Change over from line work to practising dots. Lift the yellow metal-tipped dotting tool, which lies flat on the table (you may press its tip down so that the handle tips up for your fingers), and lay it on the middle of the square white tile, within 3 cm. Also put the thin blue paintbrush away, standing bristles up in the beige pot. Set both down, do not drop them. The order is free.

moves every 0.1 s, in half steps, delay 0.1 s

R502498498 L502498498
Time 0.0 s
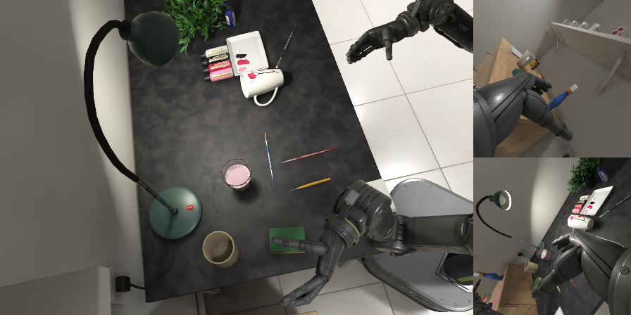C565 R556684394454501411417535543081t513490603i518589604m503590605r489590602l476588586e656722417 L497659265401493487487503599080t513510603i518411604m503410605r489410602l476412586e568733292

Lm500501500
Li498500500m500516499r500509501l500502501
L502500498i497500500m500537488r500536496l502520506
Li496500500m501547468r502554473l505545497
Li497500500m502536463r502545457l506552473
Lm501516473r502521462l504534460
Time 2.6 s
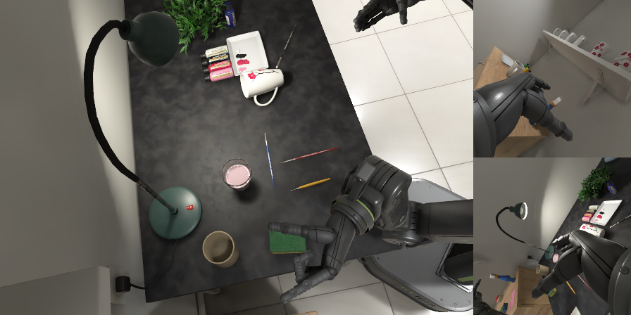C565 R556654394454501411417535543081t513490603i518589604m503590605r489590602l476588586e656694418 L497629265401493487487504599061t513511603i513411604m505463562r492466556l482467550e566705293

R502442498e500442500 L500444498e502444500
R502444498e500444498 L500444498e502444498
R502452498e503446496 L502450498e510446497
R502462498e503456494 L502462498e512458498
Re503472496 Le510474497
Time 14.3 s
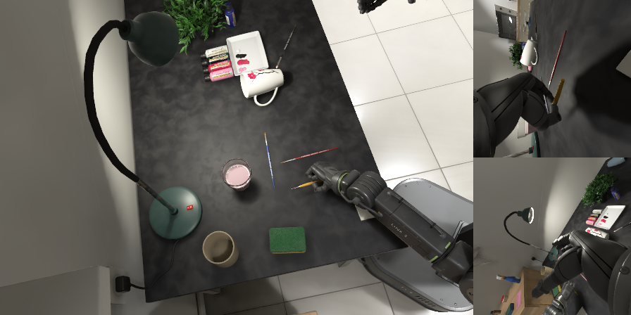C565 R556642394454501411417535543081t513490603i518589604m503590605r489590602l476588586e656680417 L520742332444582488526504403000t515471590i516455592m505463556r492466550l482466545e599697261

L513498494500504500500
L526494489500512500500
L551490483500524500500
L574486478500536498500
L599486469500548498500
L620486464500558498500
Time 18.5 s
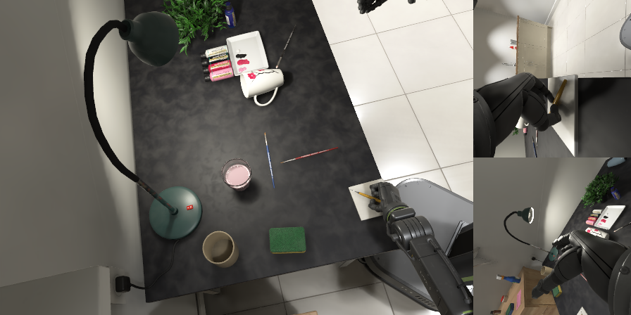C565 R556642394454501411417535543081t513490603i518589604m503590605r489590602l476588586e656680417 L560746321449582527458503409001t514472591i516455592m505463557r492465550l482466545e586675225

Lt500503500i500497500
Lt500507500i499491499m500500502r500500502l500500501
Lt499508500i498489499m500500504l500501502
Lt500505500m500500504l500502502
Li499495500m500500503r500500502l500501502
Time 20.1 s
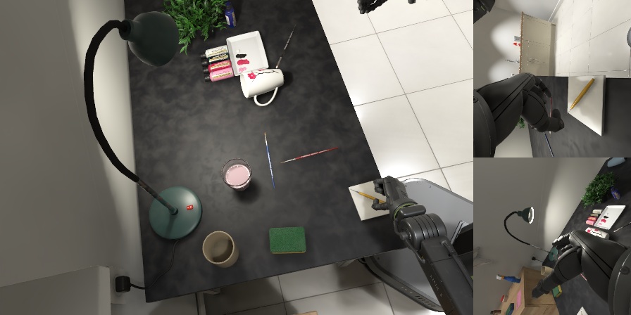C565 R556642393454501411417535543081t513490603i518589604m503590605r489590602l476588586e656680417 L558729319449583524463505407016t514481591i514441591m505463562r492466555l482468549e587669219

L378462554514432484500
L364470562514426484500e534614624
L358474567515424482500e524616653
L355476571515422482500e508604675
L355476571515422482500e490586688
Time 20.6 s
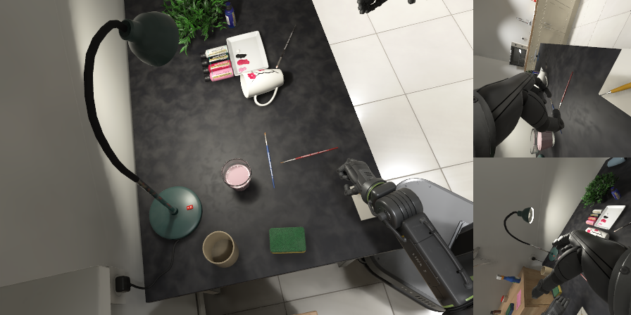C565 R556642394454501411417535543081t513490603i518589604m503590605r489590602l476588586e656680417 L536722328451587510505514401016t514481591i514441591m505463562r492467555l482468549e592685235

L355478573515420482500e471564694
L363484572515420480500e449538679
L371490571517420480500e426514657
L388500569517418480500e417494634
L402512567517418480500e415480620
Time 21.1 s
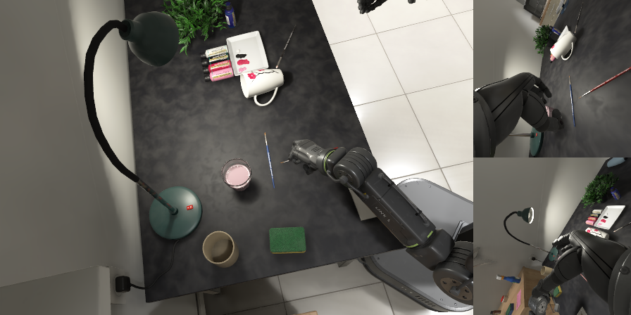C565 R556642394454501411417535543081t513490603i518589604m503590605r489590602l476588586e656680417 L509719341463593495556518419016t514481591i514441591m505463562r492467555l482468549e586697269

L416522565515416482500e416470612
L429532563515414482500e420460610
L435538562515414482500e431452620
L438540558517414482500
L444536553514422484500
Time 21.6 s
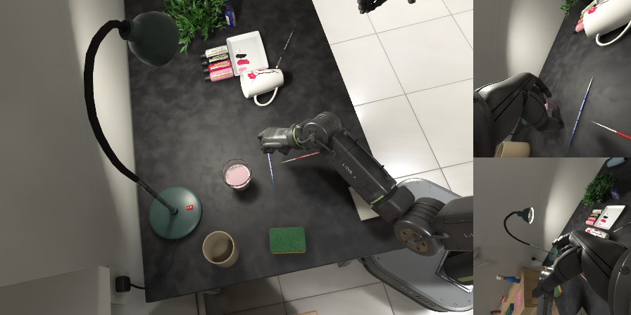C565 R556642394454501411417535543081t513490603i518589604m503590605r489590602l476588586e656680417 L493724353481598489592513463016t514481591i514441591m505463562r492467555l482468549e570692291

L455532548512430484500e446424616
L467526538510446487500e450428588
L476518527507460491500e455438562
Le471458536
hold
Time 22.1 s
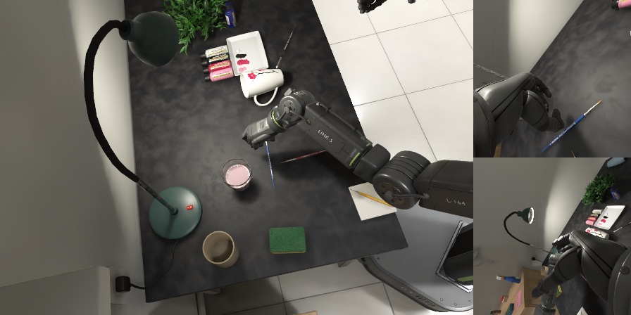C565 R556642394454501411417535543081t513490603i518589604m503590605r489590602l476588586e656680417 L485731362496600492600504507016t514481591i514441591m505463562r492467555l482468550e561679311

hold
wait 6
L501498496
hold
hold
L506508499
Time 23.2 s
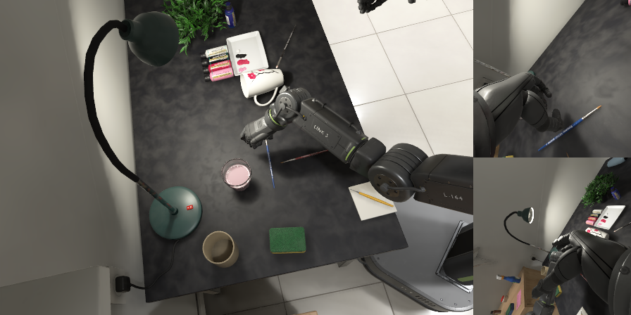C565 R556642394454501411417535543081t513490603i518589604m503590605r489590602l476588586e656680417 L484731363498600493599503512016t514481591i514441591m505463562r492467555l482468549e559677313

L512522500e498498500
L522544503e498498502
L528562504e495496503
L528570504e494490511
L524570501e492484517
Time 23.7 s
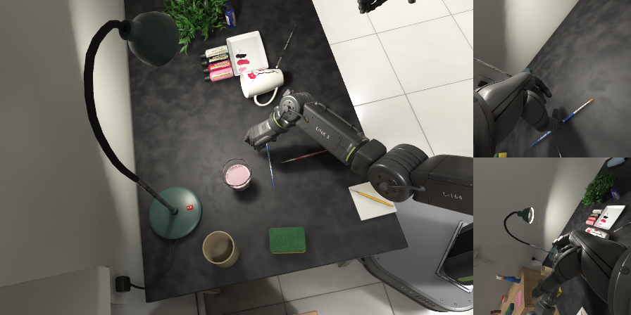C565 R556642394454501411417535543081t513490603i518589604m503590605r489590602l476588586e656680417 L487738364497600492599504512016t514481591i514441591m505463562r492467555l482468549e559677313

L516556498e491480521
L508538497e491480519
Le492484515
L503508496
hold
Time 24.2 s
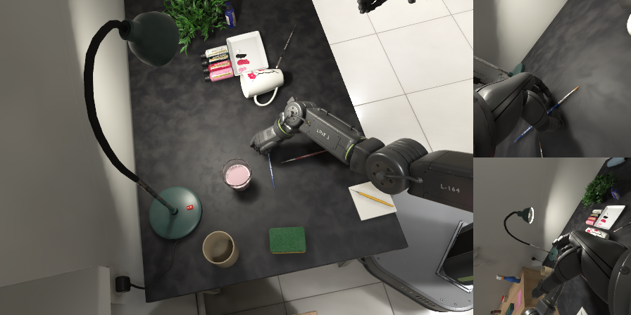C565 R556642394454501411417535543081t513490603i518589604m503590605r489590602l476588586e656680417 L489747364497600492599504512016t514481591i514441591m505463562r492467555l482468550e558674315

hold
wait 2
L502502498
L504504499
L504508499
L504512499
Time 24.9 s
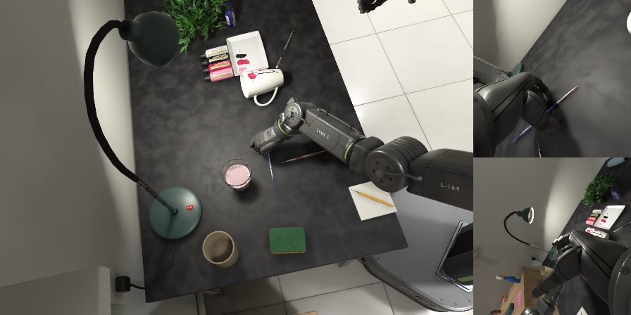C565 R556642394454501411417535543081t513490603i518589604m503590605r489590602l476588586e656680417 L489748364497600493599503512016t514481591i514441591m505463562r492467555l482468549e557673316

L504514499
L503498496
Lt501500501
hold
hold
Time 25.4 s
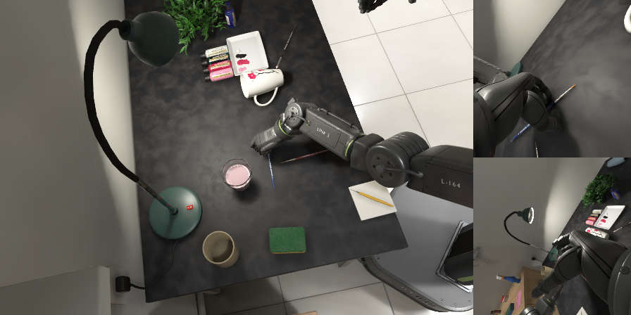C565 R556642394454501411417535543081t513490603i518589604m503590605r489590602l476588586e656680417 L489749365498600493599503512015t514480590i514441591m505463562r492467555l482468550e557672318

hold
hold
hold
Lt501495500i501504500
hold
Li500504500
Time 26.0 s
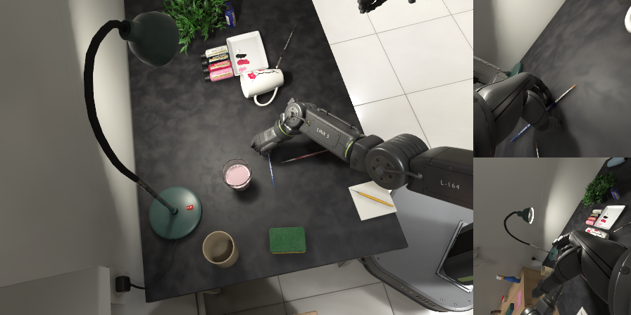C565 R556642394454501411417535543081t513490603i518589604m503590605r489590602l476588586e656680417 L489749365497600493599503512015t514480590i514441591m505463562r492467555l482468549e558673317

Lt500498500i500504500
Li500504500
Lt500499500i501504500
Lt500498500i501504500
Lt500497500i501504500
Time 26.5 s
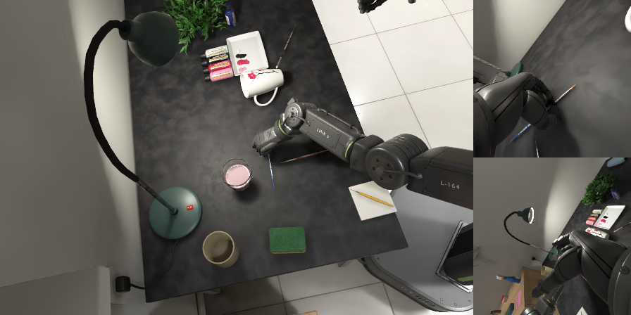C565 R556642394454501411417535543081t513490603i518589604m503590605r489590602l476588586e656680417 L489749365497600493599503512006t515475590i515448591m505463562r492467555l482468549e558673317

Lt500497500i500504500
Lt500497500i500504500
Lt500497500i500504500
Lt500497500i501504500
Lt500496500i501504500
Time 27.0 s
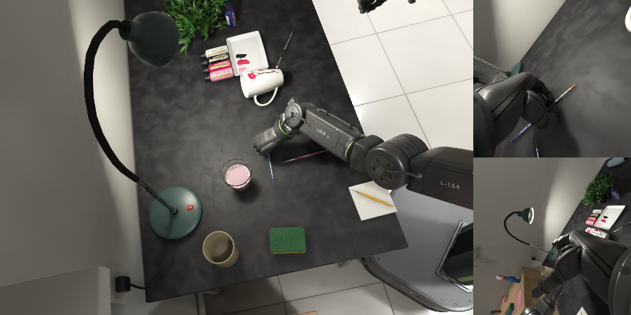C565 R556642394454501411417535543081t513490603i518589604m503590605r489590602l476588586e656680417 L489749365497600493599503512000t515471590i516454591m505463562r492467555l482468549e558673317

Lt500501500i499500500
Lt500498499i500502499
Lt501496497i501504497m500500497r500500498l501499498
Lt501494497i501506497
Li501505497r500500497
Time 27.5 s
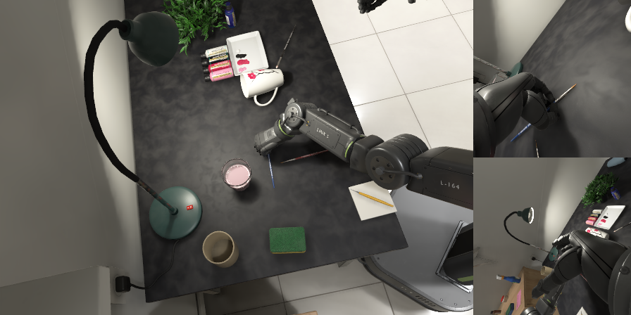C565 R556642394454501411417535543081t513490603i518589604m503590605r489590602l476588586e656680417 L489749365497600493599503512000t515469590i516456591m505463561r492467554l482467549e557673317

Lt501493497i501506497m500500497l500500498
Lr500500498
Lm500500497r500500498l500500498
Lm500500497r500500498l500500498
hold
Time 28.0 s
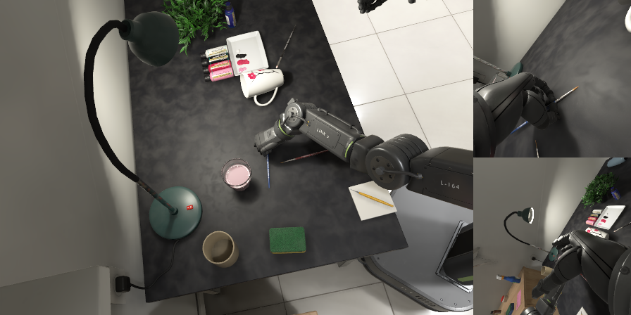C565 R556642394454501411417535543081t513490603i518589604m503590605r489590602l476588586e656680417 L489749365497600493599503512000t515469590i517456592m505463556r492467551l482467546e558673317

Lm500500498r500500498l500499498
hold
L503494496
L503490496m500499499r500499499l500499499
L502480498
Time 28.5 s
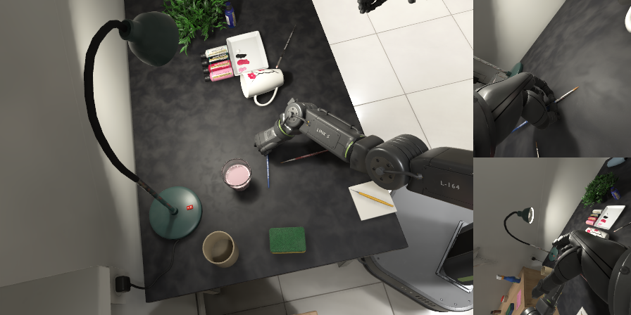C565 R556642394454501411417535543081t513490603i518589604m503590605r489590602l476588586e656680417 L489749365497600493599503512000t515469590i517456592m506463554r492467549l482466544e558673317

L502474498
L502468498
L502466498i500507496m500500499r500499499
L503470496
hold
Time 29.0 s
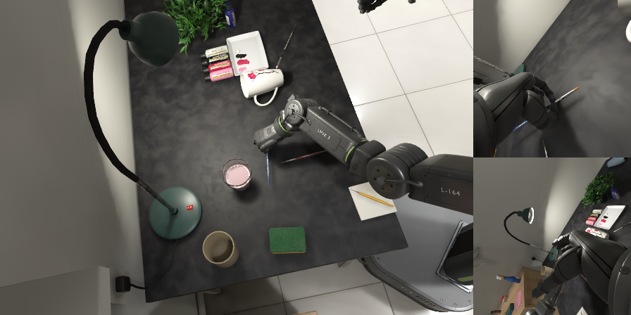C565 R556642394454501411417535543081t513490603i518589604m503590605r489590602l476588586e656680417 L489744365497600493599503512000t515469590i517456592m505462553r492465548l482465543e558676313

hold
Lt501494497r499499499
hold
hold
L500484498
L501468496
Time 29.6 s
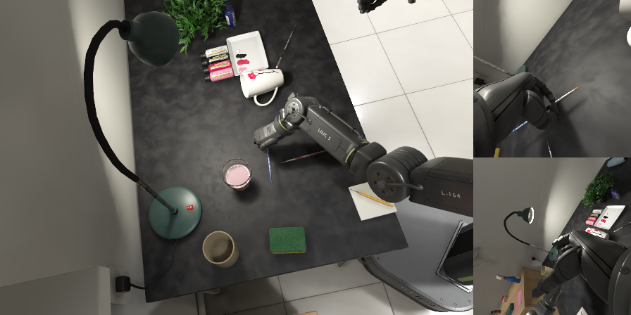C565 R556642394454501411417535543081t513490603i518589604m503590605r489590602l476588586e656680417 L489742365497600493599503512000t515469590i516456592m506462552r491464547l482465543e558677312

L497440490504500499500
L493416479508498497500
L483392461519496495500
L474378442528494490500
L463376418540490487500
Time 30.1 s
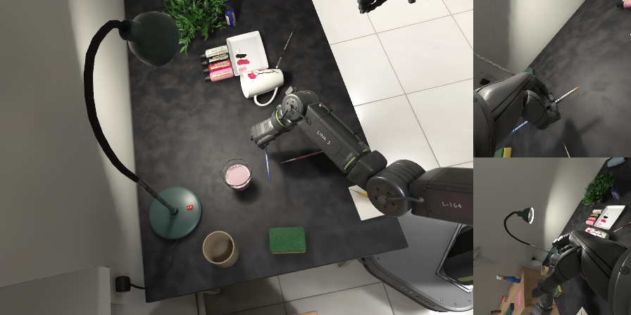C565 R556642394454501411417535543081t513490603i518589604m503590605r489590602l476588586e656680417 L488729362499600498599501513000t515469590i516456592m506462552r491464547l482465543e558680305

L453382399552488489500
L447396384561486494500e493518392
L443408373568482501500e503520387
L441424367575476510500
L442434365578470519500
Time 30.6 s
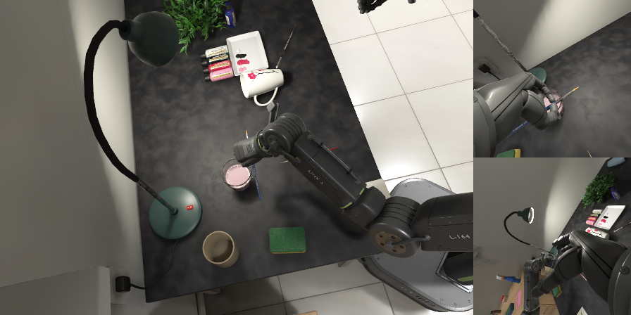C565 R556642394454501411417535543081t513490603i518589604m503590605r489590602l476588586e656680417 L478709343503594534597490520000t515469590i516456592m506462552r491464547l482465543e556684287

L442444363577466525500
L444448363577460531500
L444452365572454532500
L445454367570448534500
L445454369566444535500
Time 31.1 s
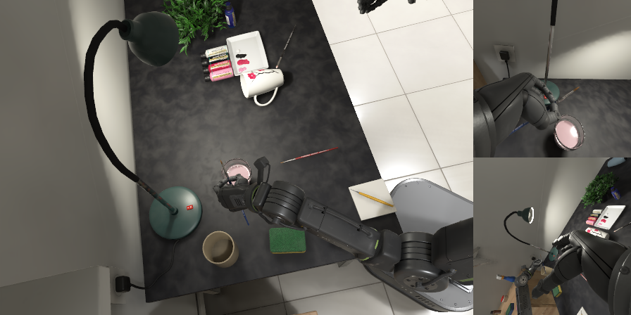C565 R556642394454501411417535543081t513490603i518589604m503590605r489590602l476588586e656680417 L467698322480568571593491536000t515469590i516456592m506462552r491464547l482465543e565689271

L447456372562438537500
L448460376558434536500e528516546
L450462380554432534500e516510563
L454464393549434529500e499502581
L460468406543440524500
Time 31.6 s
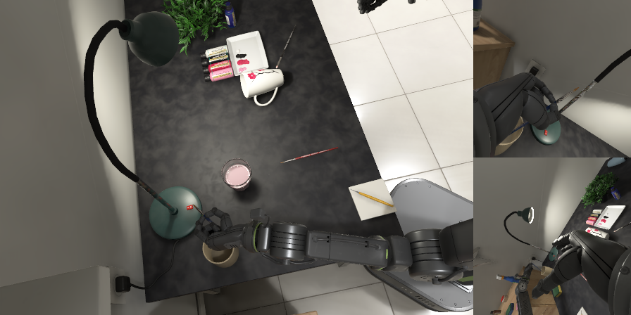C565 R556642394454501411417535543081t513490603i518589604m503590605r489590602l476588586e656680417 L455688297439528574575489566000t515469590i516456592m506462552r491464547l482465543e572693274

L469476429532452518500
L478484451522464513500
L487492474513478508500
L493496489508488503500
L499498496
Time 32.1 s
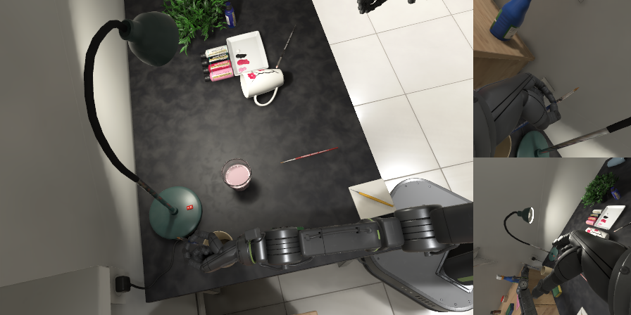C565 R556642394454501411417535543081t513490603i518589604m503590605r489590602l476588586e656680417 L448683283417505555553482583000t515469590i516456592m506462552r491464547l482465543e570692287

hold
hold
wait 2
L502500502
hold
hold
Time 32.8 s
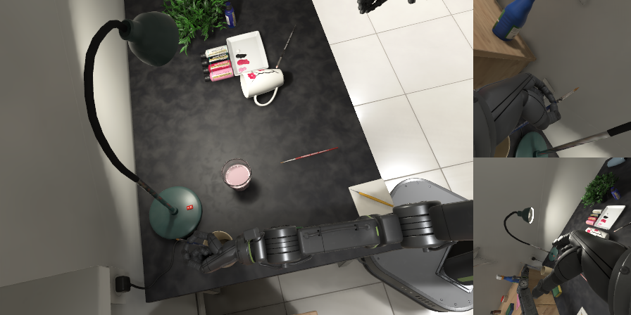C565 R556642394454501411417535543081t513490603i518589604m503590605r489590602l476588586e656680417 L447683282416504554552481583000t515469590i516456592m506462552r491464547l482465543e569691289

hold
Lt502494498i501507495
hold
hold
L504506501
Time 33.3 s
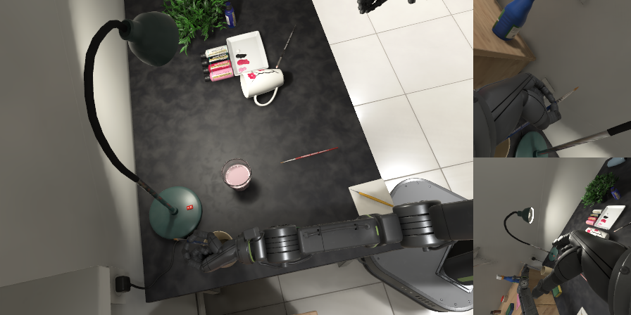C565 R556642394454501411417535543081t513490603i518589604m503590605r489590602l476588586e656680417 L447683283416504554552481583000t516469591i516456592m506462552r491464547l482465543e569691290

L506518501
L510536503
L509554505
L507572505498500498500
L503584505497500495500
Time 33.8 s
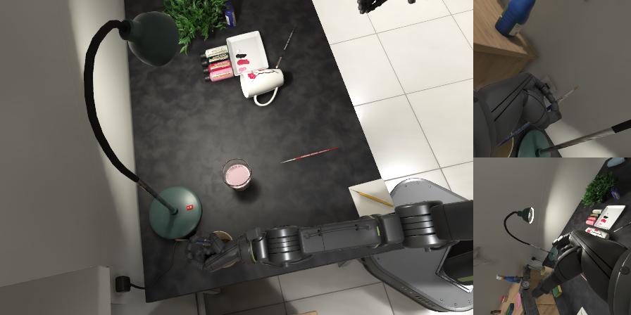C565 R556642394454501411417535543081t513490603i518589604m503590605r489590602l476588586e656680417 L448687283416504554552481583000t516469591i516456591m506462552r491464547l482465543e570692289

L497590504
L492590503497500494500
L490584501
L492574501
L496558499498500498500
